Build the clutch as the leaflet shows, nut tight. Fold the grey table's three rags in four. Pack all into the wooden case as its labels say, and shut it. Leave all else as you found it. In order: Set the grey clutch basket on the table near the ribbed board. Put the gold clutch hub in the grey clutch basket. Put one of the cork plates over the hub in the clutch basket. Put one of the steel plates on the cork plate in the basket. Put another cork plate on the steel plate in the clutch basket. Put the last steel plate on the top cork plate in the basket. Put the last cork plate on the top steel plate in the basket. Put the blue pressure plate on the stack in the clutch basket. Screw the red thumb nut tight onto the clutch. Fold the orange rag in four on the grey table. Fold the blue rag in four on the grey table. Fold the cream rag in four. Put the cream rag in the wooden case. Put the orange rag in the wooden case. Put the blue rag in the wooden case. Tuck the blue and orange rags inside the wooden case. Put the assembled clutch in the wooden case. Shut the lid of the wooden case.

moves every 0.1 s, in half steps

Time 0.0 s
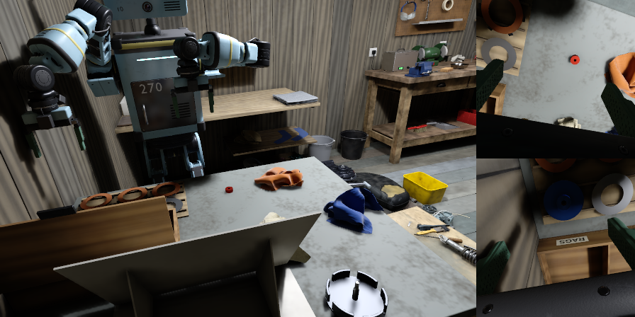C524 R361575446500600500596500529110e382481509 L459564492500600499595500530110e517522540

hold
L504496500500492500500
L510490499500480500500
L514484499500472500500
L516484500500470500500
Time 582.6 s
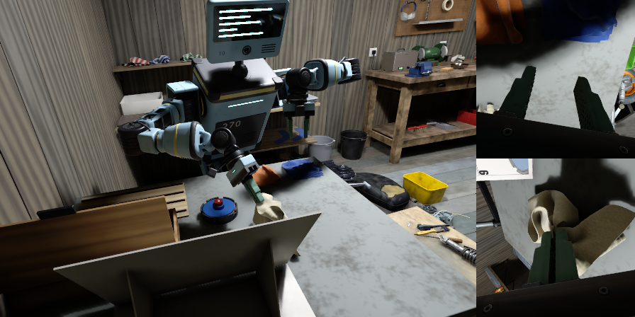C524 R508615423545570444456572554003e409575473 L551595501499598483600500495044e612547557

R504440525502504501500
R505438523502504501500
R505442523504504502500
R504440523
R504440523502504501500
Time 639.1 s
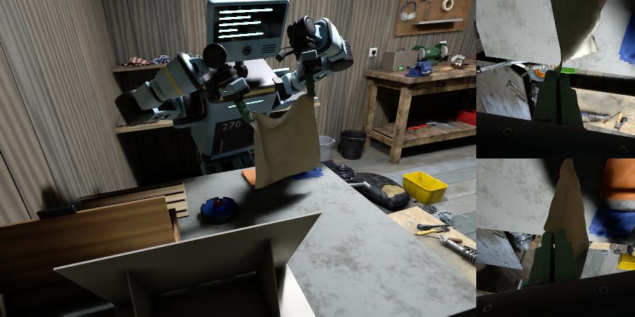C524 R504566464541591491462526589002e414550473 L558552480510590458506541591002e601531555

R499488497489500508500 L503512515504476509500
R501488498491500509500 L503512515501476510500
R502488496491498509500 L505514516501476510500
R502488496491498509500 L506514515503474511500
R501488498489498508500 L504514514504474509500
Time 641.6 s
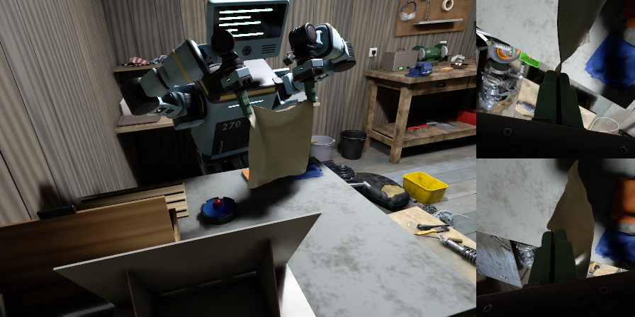C524 R503560462527593477455534582002e419542475 L560559488511594467462534586002e605532557

R489500494
R489500496
R490500497
R491500495
R489500494
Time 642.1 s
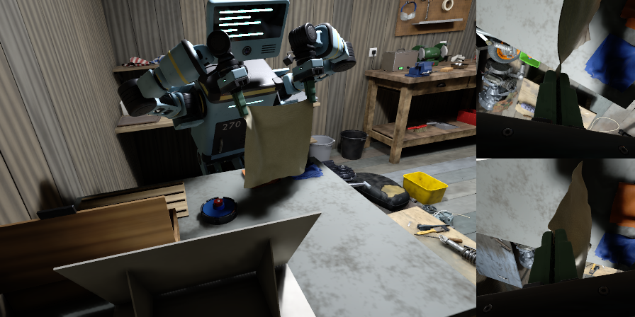C524 R501560461527593477455534582002e417543475 L560559488511594467462534586002e605532558

R489500494
R489500494
R489498494
R489498494
R502500501
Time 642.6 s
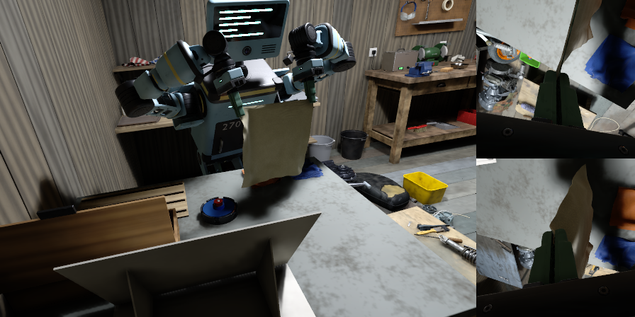C524 R498560459527593477455534582002e414543475 L559559488510594467462534586002e605532557

hold
hold
hold
hold
hold
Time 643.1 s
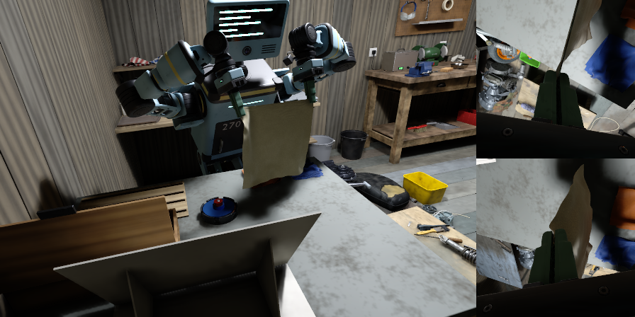C524 R498560459527593477455534582002e415543475 L560559488510594467462534586002e605532557

hold
hold
hold
hold
hold
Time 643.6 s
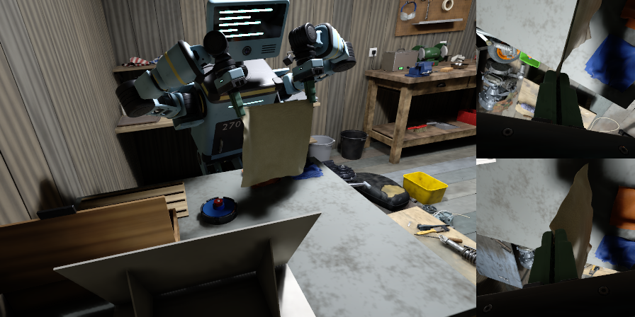C524 R498560459527593477455534582002e415543475 L560559488510594467462534586002e605532557

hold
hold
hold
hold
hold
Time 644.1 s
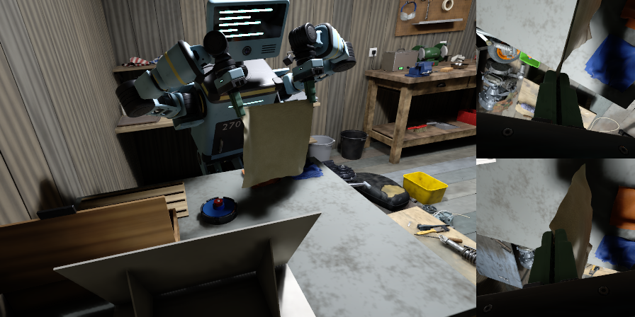C524 R498560459527593477455534582002e415543475 L560559488510594467462534586002e605532557

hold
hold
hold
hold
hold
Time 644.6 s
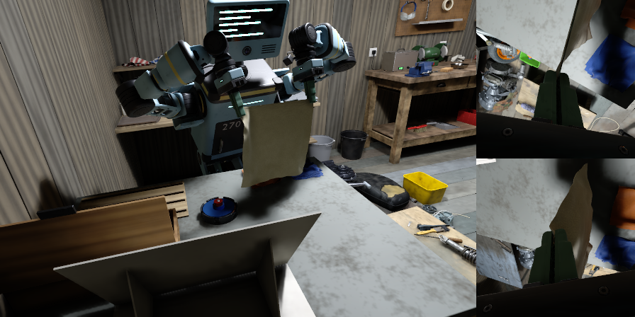C524 R498560459527593477455534582002e415543475 L560559488510594467462534586002e605532557

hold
R501516507498500499500 L501518507
R503534515 L500536516
R505544521 L501544519
R507542517500502500500 L501542514
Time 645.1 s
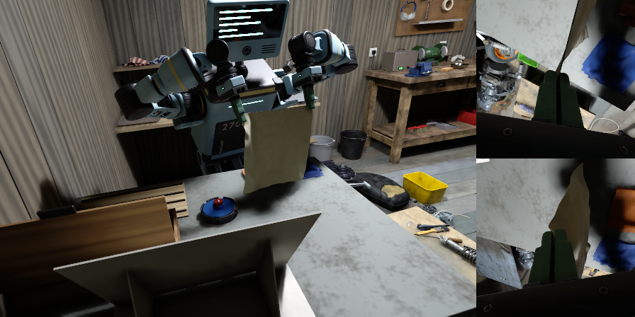C524 R499567463528593476455535582002e414546475 L560566491511594467462535586002e608535559

R511538497498502499500 L507538495
R517532473 L514534474
R518532462 L518532462498500499500
R519530460498498499500 L519532460
R520530463496498498500 L517530464
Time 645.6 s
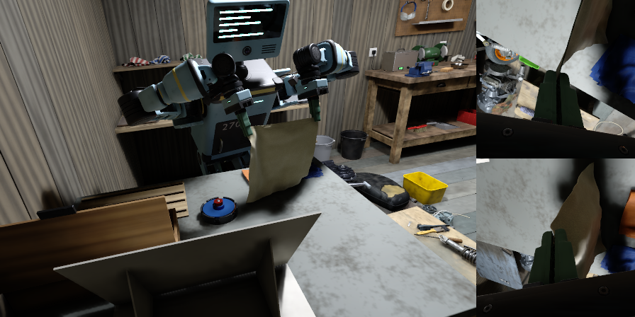C524 R503575456528593475455536582002e416550473 L563574484511594467462535585002e609540557

R520530463496500498500 L517530464497500501500
R518530462 L518530462496500500500
R519530460498500499500 L519530460
R520530463496500498500 L519530460
R518530462e514506496 L518530462496500498500
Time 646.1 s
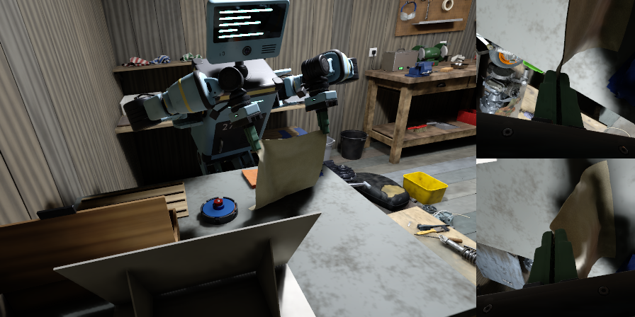C524 R509584445529592473456538581002e420555471 L569583473511593465462537585002e608546553

R517532464496500498500e514508496 L516534466
R518532467 L515534467496500498500e496512491
R518536467496500498500 L518536467496498498500
R516534466495500497500 L516532466
R515538467495500497500 L515538467496500500500
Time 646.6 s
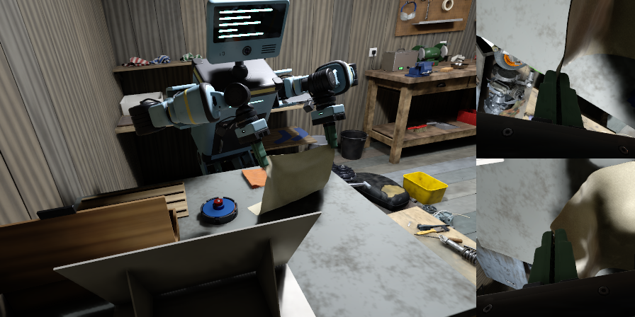C524 R513592437530591471456540580002e423558470 L573592465513592463462539584002e607550549

R516534466 L516536466494500499500
R518534467496500498500 L518536467
R518536467496500498500 L516536466496500498500
R516536466495500497500 L516534466496500498500
R515532469 L515532469496500498500
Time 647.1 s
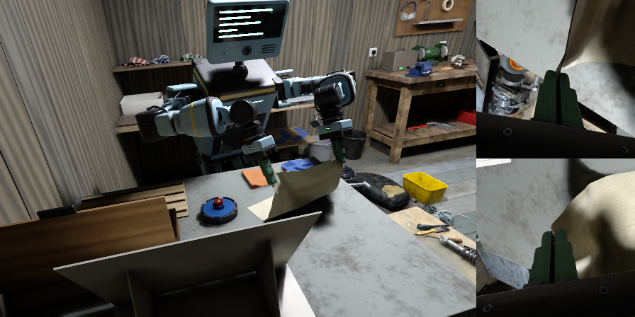C524 R517602428531589468457544579002e428564468 L578602455514590460463543583002e605556546

R510520482 L510520482
hold
L500500500498500499500
hold
hold
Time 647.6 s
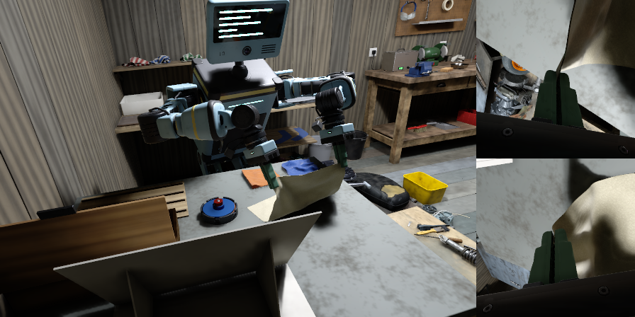C524 R518605425532589467457544579002e429565468 L579604453515590459463544582002e604558545

R501500498
hold
hold
hold
R498508499 L494506506500498500500
R496518498500496500500 L487514511500496500500
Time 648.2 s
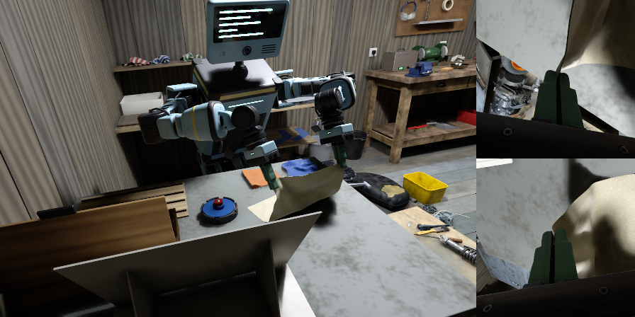C524 R518606425532589467457544578002e429565468 L578605454515590459463544582002e604558545

R495522497 L483520514500494500500
R492518498501496498500 L482520515500494500500
R488516509499496497500 L481516522497496501500
R481514522496496498500 L481512526497496501500
R478510527496496498500 L480510528498496499500
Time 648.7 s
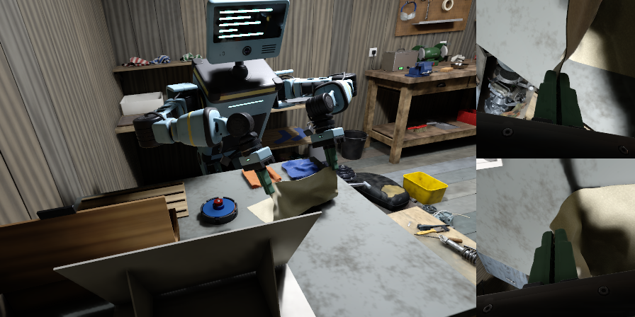C524 R515610428534588467454546576002e424568469 L573609459517589458459545579002e606559546

R478510527498496499500 L477510529499496497500
R478510527498496499500 L477510529498496499500
R480512528 L480512528496498498500
R480518528496498498500 L483518527
R481526526 L483524527498498499500
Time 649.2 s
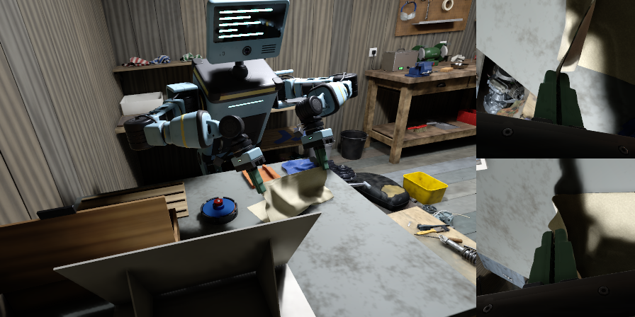C524 R510614435536587466453548574002e416570470 L568613467519588456459548578002e608560548

R482528524496500498500e476506507 L481528526498498499500
R482528524 L482530524496500498500
R484528525498500499500 L484528525
R484530525498500499500 L484528525498500499500
R486528522 L486530522e502504501
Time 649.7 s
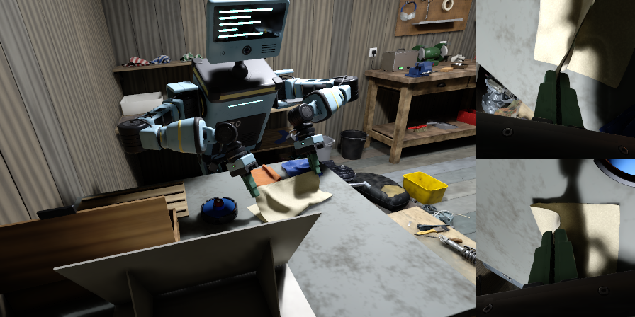C524 R505621441537586465454550573002e409573472 L563620473520587455459550576002e609563549

R488532518 L488532518e502508501
R490532515 L489532517
R490530515 L491532516
R494520511 L494520511
hold
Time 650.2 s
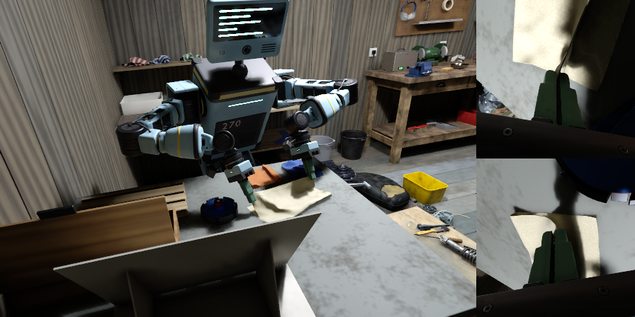C524 R503628445537586464454550573002e406576474 L561628477521587455459550576002e609566548

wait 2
R500500500 L500500500
hold
R500502500 L499502502
R498510504498498499500 L495510509498498499500
R496518507 L492518519
R496522507498496499500 L488524523
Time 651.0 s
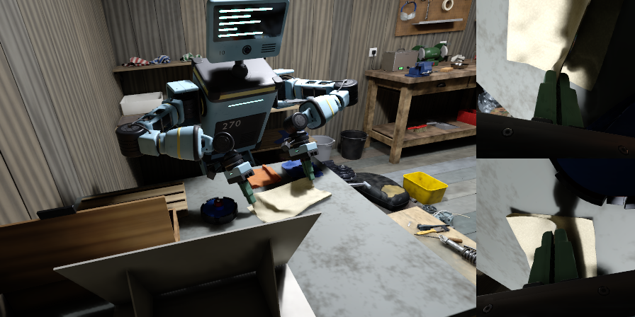C524 R503630446537586464453550572002e406577474 L560629478521586454459550576002e609567549

R496522507 L489524524500498500500
R497522505 L492522514
R499518502 L497518505
R500512500
L500504500
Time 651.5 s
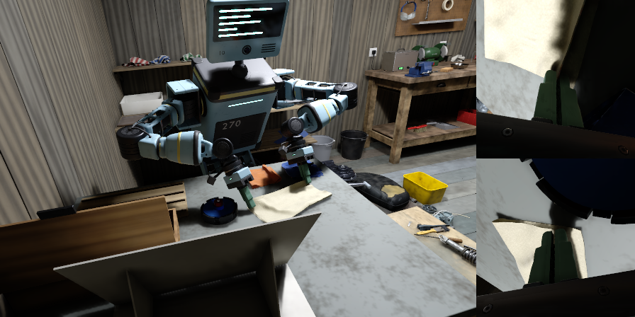C524 R502635447538585465452551572002e405580475 L558635482522586454458551575002e609570548

hold
hold
R499498497500500500512 L500502500500500500512
hold
L500500500502498501500
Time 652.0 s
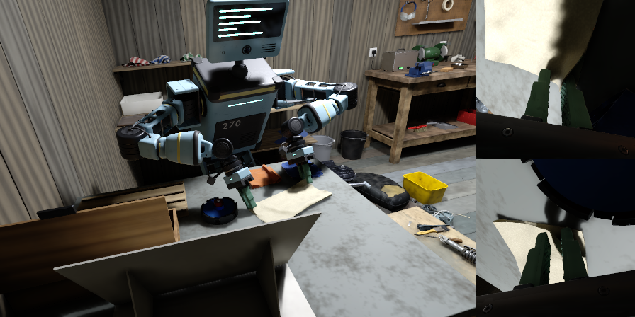C524 R502635447538585465452551572014e405580475 L558635482522586454458551575014e609570548

R499498502502500501500 L499500502
R492498510 L497500505
R488498518 L494500511
R485500524 L492500514
R487500525e486494504 L491500513
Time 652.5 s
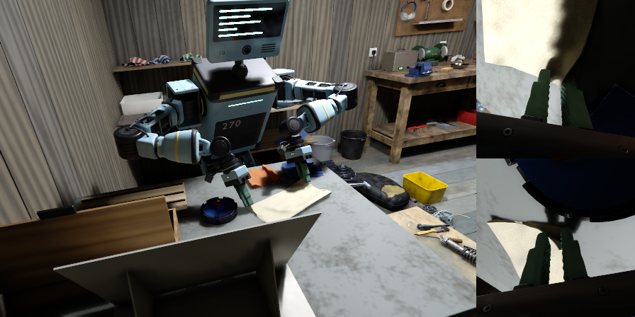C524 R499635451538586465452550572014e403580476 L557635485522587455457550575014e609571548

R488500523 L492500514e496492495
R488498523500500500508 L493498512501500498508e499490497
R491488516 L494488511
R494478511 L495478509
R496470507 L497470505
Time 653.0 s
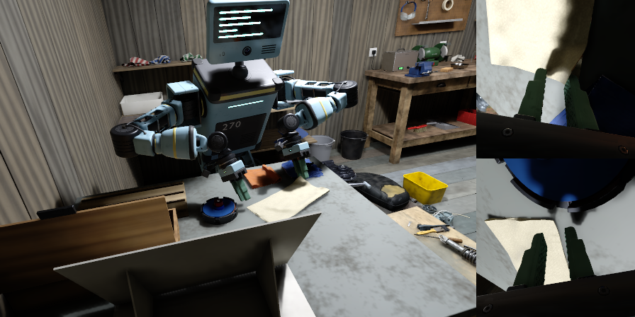C524 R497632455538586465452550572022e400578477 L555631487522587455458550576022e609568548

R497470505 L498470504
R495470504 L498470504
R495472504 L497472505
R498482504 L498482504
hold
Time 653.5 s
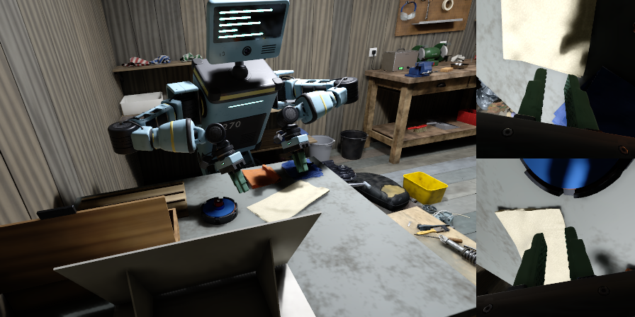C524 R496625457538586465452550572022e398576477 L554625488522587455458550576022e609565549

hold
hold
R512494495497486505518 L493494496503512495518
R525488488493474512500e528484486 L487488495508522490500
R531486485492470514500e536482483 L485486494510526490500
R529486484493470512500e533484486 L485486494510526490500
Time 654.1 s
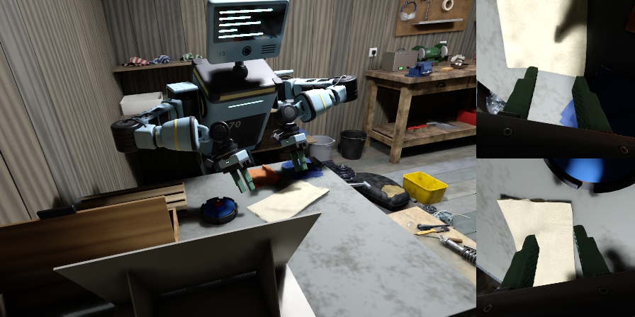C524 R500623454537587468439549562040e403573475 L552623487521587456470548582040e607562547

R529486484495468513500 L485486494508528489500
R528486486494468515500 L485486494508528489500
R528486486492468514500 L486484492508526489500
R529486484493470512500 L486484492509526487500
R529486484493470512500 L485486494509526487500
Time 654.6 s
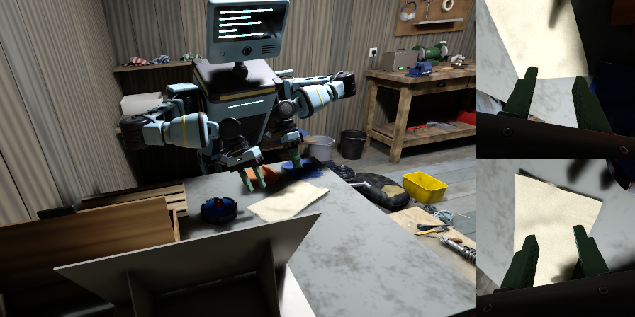C524 R508620450534590474418542538040e413570471 L548619486521589459498543590040e604558545

R528486486493470512500 L487486495508526489500
R529486484493470512500 L487486495508526489500e484480491
R529486484493470512500 L485486494510526490500e481478492
R527486483493468512500e538486493 L485486494510526490500
R526492487494468515500 L485490494511526488500
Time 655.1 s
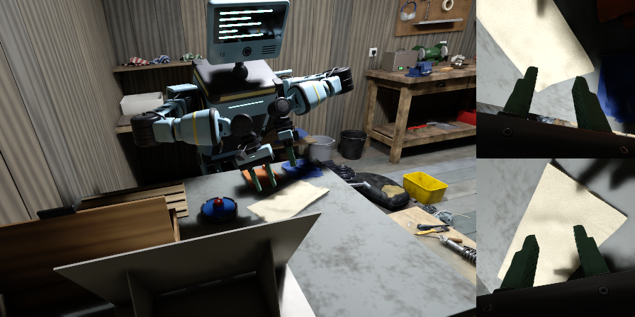C524 R515617446530593478406533510040e423567469 L545616485521590462524533591040e599553542

R537494491492470511500 L481496485507526488500
R540524501495470513500 L477522483508526489500
R543526501493472512500 L476526478508526489500
R543526501493472512500 L476526478508524489500
R542526502493470512500 L475526479508524489500
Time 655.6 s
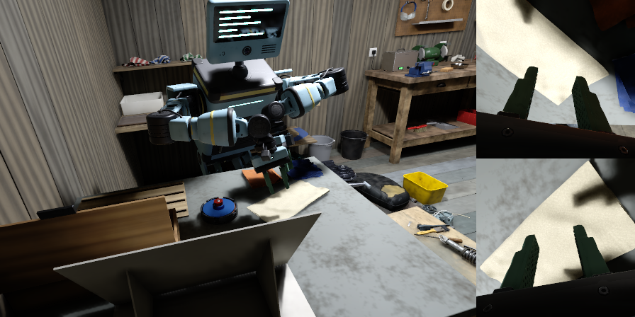C524 R526620445525595480404522482040e437566468 L539619479522591464548522585040e591553537

R542524502493470512500 L475526479508526490500
R543524501493470512500 L476526478508526490500
R545526502493470512500 L476526478508526489500
R545526502493472512500 L476526478508524489500
R542526502493472512500 L473526478508524489500
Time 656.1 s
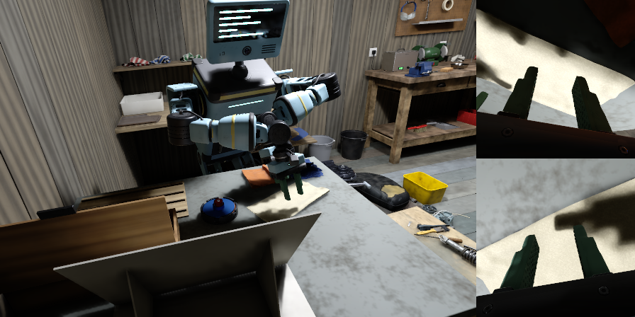C524 R538627445519596481411509455040e452569469 L532626474523591467568509572040e582557531

R542524502493470512500 L475524479508526489500
R540522501494472511500 L477522480508524490500
R525514500496484507500 L486514488506514494500
R509506500 L494506494
R500500500498500499500
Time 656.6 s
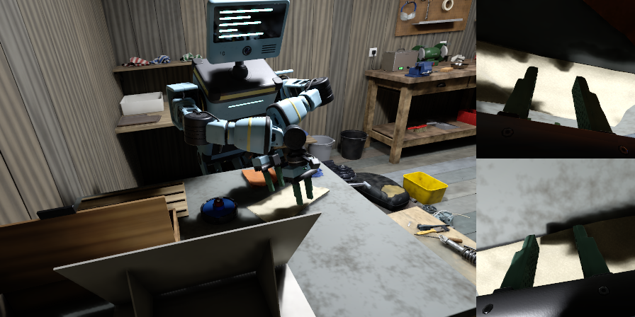C524 R545631446514597481421500439040e463571472 L528631470525592469579499561040e575560528

R500500500
R498502499
R501510498 L503508499
R501520498 L504516497
R501524498 L502520496
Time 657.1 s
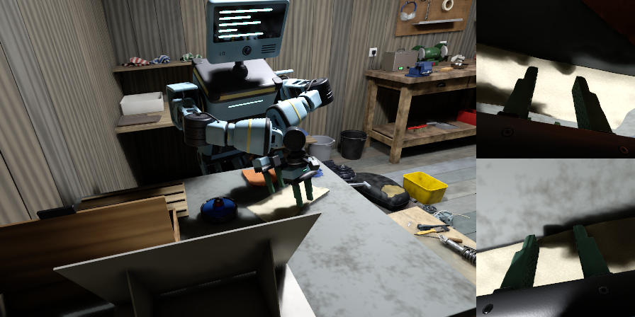C524 R546633446515597480421500439040e463572472 L528632469525592468579500561040e575561528

R500520500 L501520498
R500512500
L500504500
hold
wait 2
R502502501 L501502498
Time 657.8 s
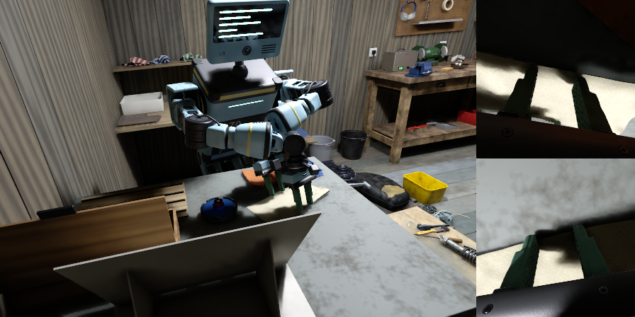C524 R546636445515597480421500439040e463573472 L528635469525592468579500561040e575562528

R502504501
R501506498 L500504500
R501506498 L500504500
hold
R501504498 L501504498
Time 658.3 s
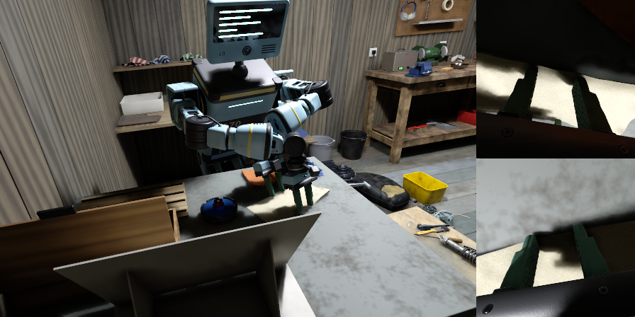C524 R546638445515597480421500439040e463574472 L528636469525591468579500561040e575563528

R501504498
R501506498 L504502497
L506502494
L507502492
L507502492
L507502492
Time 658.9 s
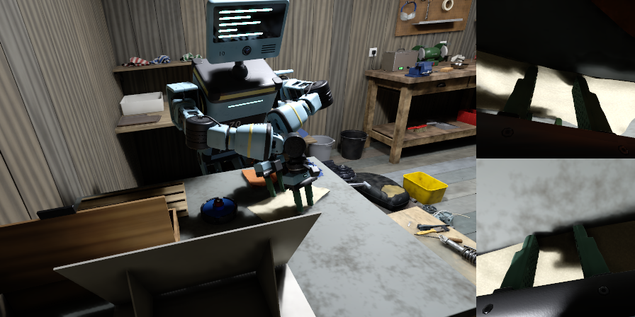C524 R546638445515597480421500439040e463574472 L529636468525592468579500561040e575563528

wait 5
L501504498
hold
R501506498500500500492 L501504498500500500493
hold
hold
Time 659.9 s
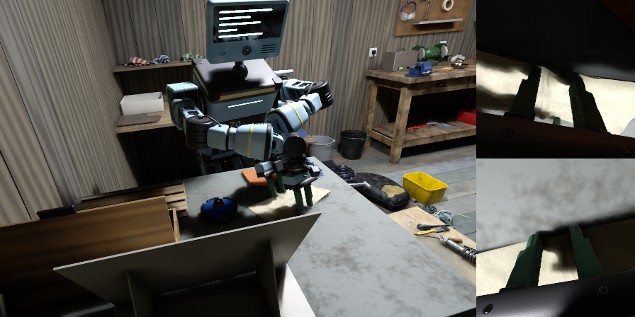C524 R546638445515597480421500439032e464574472 L529636467525591468579500561033e575563528

hold
R498506499500500500494 L501504498500500500494
hold
L501504498500500500497
hold
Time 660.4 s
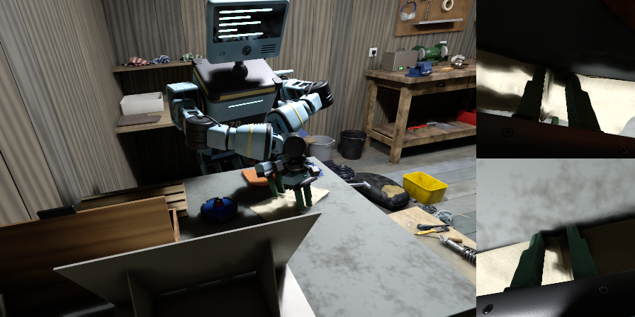C524 R546638445515597480421500439026e463574472 L529636467525591468579500561024e575563528

R500506500502500501494 L501506498500500500496
hold
L500504500500500500497
R499508497
hold
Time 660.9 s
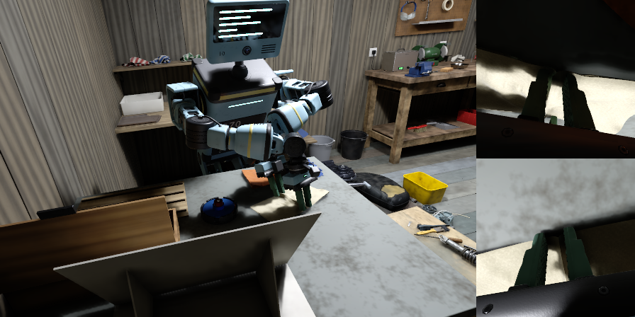C524 R546638445515597481421500439020e463574472 L529636467525591467579500561018e575563528

R498506499 L500506500
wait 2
L500506500502502501503
hold
L500504500
L500504500500500500497
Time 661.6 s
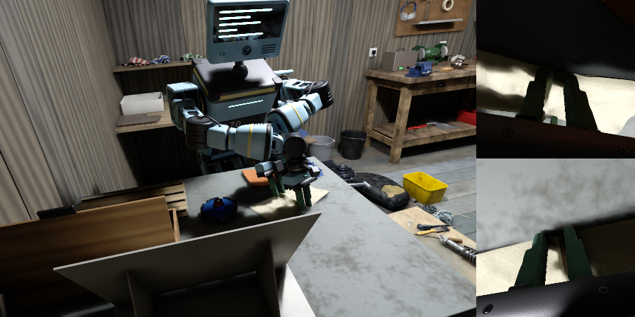C524 R546638445515597481421500439020e463574472 L529636467524591468580500560021e575563528

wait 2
L501506498
hold
R501508498 L500504500
L502504501502498501503
hold
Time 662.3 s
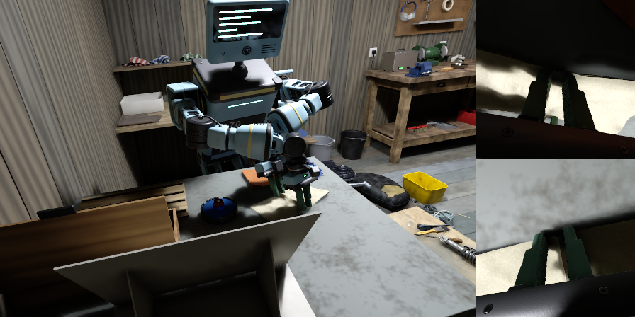C524 R546638445515597481421500439020e464574472 L529636467524591468579500561018e575563528

R498506499
L501506498500500500497
hold
L500504500
hold
L500506500
R500508500
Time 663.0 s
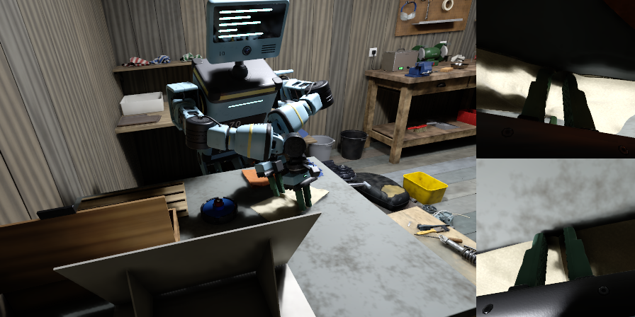C524 R546638445515597481421500439020e463574472 L530636467524591468579500561018e575563528

L500506500501500498503
hold
R498506499
L500504500502502501497
hold
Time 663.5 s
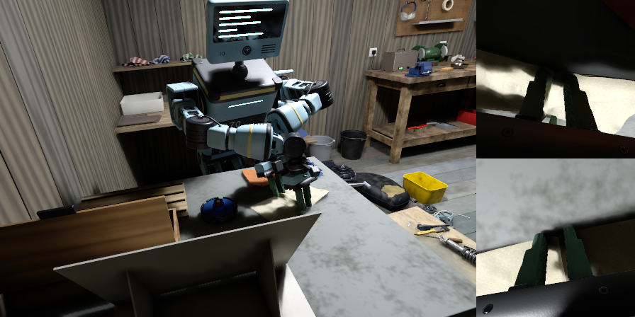C524 R546638445515597481421500439020e463574472 L530636467525591468579500561018e575563528

L500506500
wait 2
R500508500
L500504500500500500503
hold
L501506498
R498506499 L501506498502500501497
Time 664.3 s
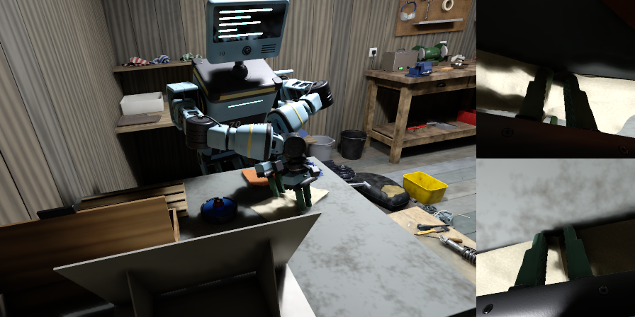C524 R546638445515597481421500439020e463574472 L530636467525591467580500560021e575563528

hold
L500504500
hold
R500508500
L501506498
R498506499
L500504500500500500503
hold
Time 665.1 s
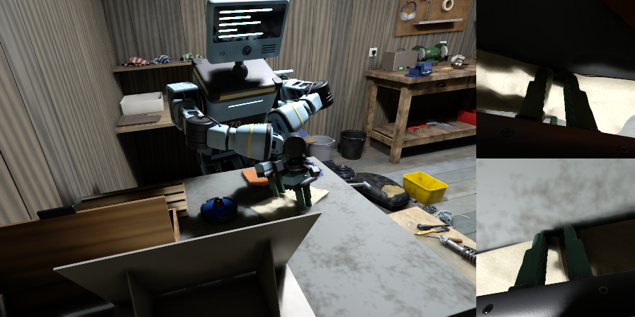C524 R546638445515597481421500439020e463574472 L530636467524591468580500560021e575563528

R500508500
L500506500500500500497
R498506499
R498506499500500500492 L500506500502500501492
hold
R501508498 L500504500
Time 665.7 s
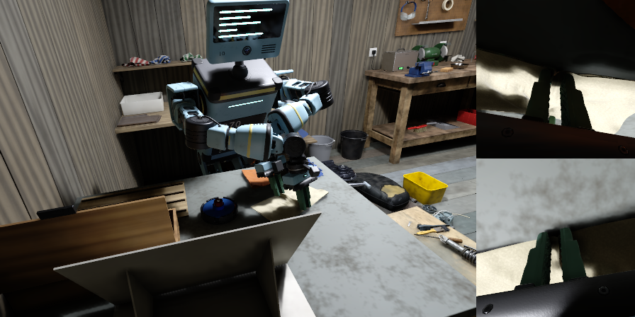C524 R546638445515597480421500439012e463574472 L529636467524592468580500560013e575563528

hold
R498506499500500500496 L501506498500500500496
hold
R500506500502500501497 L500504500500500500497
hold
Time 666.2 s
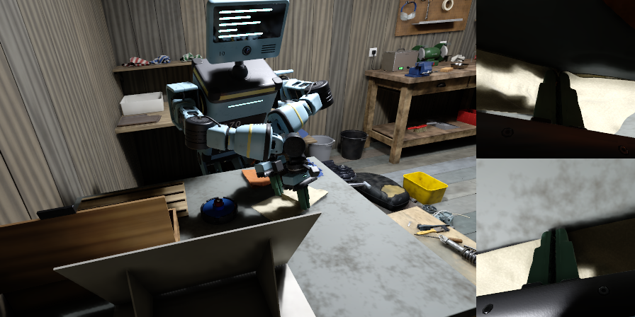C524 R546638445516597480421500439003e463574472 L529636467524591468580500560003e575563528

R500508500500500500505 L503506499500498500506
hold
R500506500499500502493 L500504500500500500493
hold
L501506498
